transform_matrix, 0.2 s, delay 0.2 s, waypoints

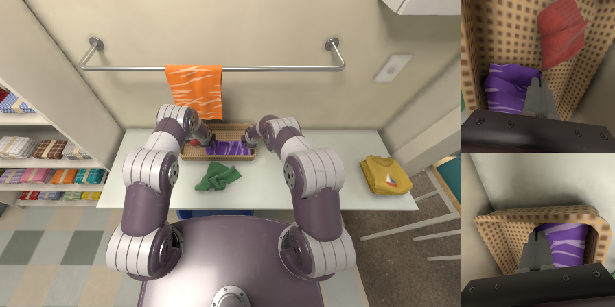R 602 -91 61, 42 7 -91, -91 0 -42, 3. L 608 115 66, 43 -6 -90, 90 1 43, 2. Base. Head 0 57. Camera 13 0 877, 54 0 -84, 0 -100 0
right matrix: 0.032 -0.909 0.416 0.602 -0.997 -0.002 0.074 -0.091 -0.067 -0.417 -0.906 0.061; gripper: 0.003
left matrix: 0.021 0.901 0.432 0.608 0.998 0.005 -0.058 0.115 -0.055 0.433 -0.900 0.066; gripper: 0.002
base: 0.000 0.000 0.000
head: 0.002 1.001

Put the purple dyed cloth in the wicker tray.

right matrix: 0.033 -0.912 0.409 0.613 -0.997 -0.003 0.074 -0.090 -0.066 -0.410 -0.910 0.045
left matrix: 0.018 0.905 0.425 0.620 0.998 0.007 -0.058 0.115 -0.055 0.425 -0.903 0.051; gripper: 0.003
base: 0.000 -0.001 0.000
